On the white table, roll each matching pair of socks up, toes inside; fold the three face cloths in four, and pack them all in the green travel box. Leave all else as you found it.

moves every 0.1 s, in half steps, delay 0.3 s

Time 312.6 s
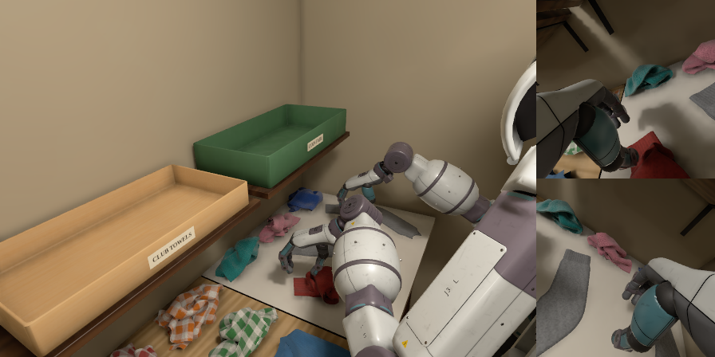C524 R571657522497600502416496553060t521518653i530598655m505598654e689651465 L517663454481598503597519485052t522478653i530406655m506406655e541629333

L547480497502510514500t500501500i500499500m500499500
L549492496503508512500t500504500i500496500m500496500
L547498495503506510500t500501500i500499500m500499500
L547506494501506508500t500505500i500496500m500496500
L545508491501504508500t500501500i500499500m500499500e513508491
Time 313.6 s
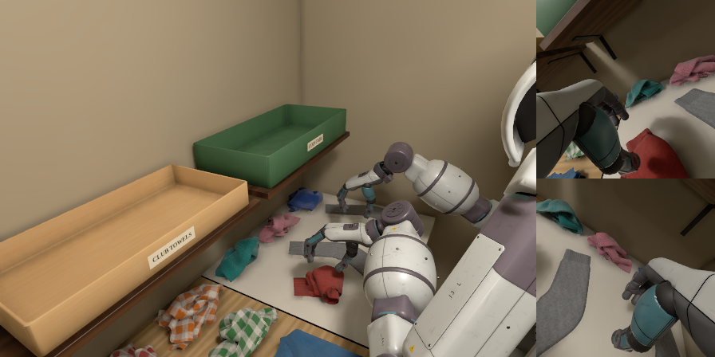C524 R571657522497600502416496553060t521518653i530598655m505598654e689651465 L535659452464593510590537476067t521485653i530398655m506398655e546631329

hold
hold
L504508496t500501500i500498500m500498500
L509514493500498498500
L513524489498496498500t500503500i500497500m500497500
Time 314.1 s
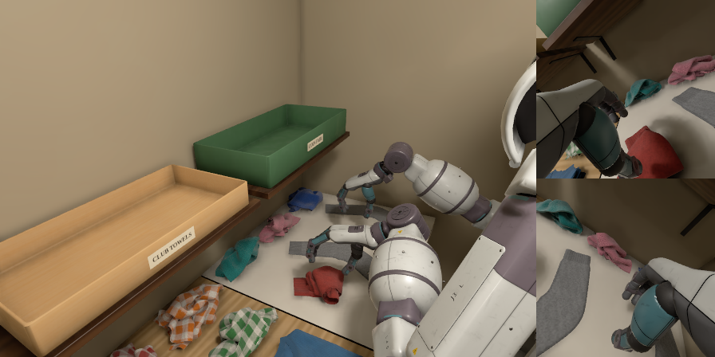C524 R571657522497600502416496553060t521518653i530598655m505598654e689651465 L536659451464593510589538476081t521493653i530391655m506391655e546631329

L513528489498496498500t500502500i500499500
L511532491t500504500i500497500m500496500
L507532493500498498500t500502500m500498500e509504495
L505532495t500504500i500496500m500496500e506502497
L502532496500498500500t500502500i500498500m500499500e506502499
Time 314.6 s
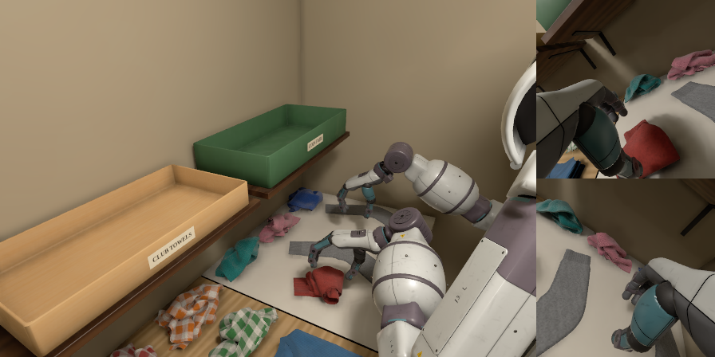C524 R571657522497600502416496553060t521518653i530598655m505598654e689651465 L539664449465593509590536477087t521495653i530389655m506388655e549633328

L494530499m500499500
L490532503t501499500i500501500m500502500
L488526503m500501500
L492516503t501495500i499503500m500502500
L494508501t500498500m500502500
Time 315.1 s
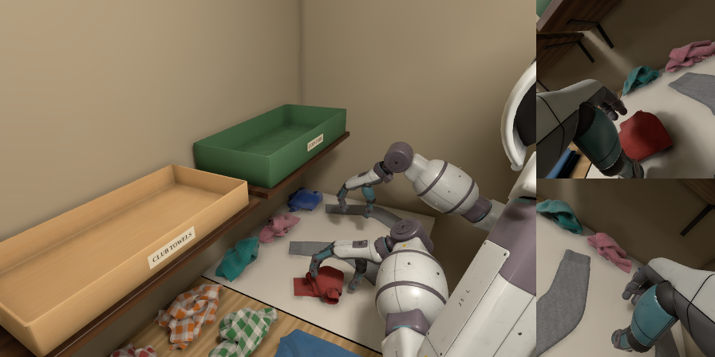C524 R571657522497600502416496553060t521518653i530598655m505598654e689651465 L539672448465593508591536479094t521499653i530385655m506385655e551633327

L496506500t500495500i500504500m500505500
L494508499t500495500i500504500m500505500
L494508501i500504500m500505500
L494508501t500495500i500504500m500505500
L494508501t500495500i500504500m500505500
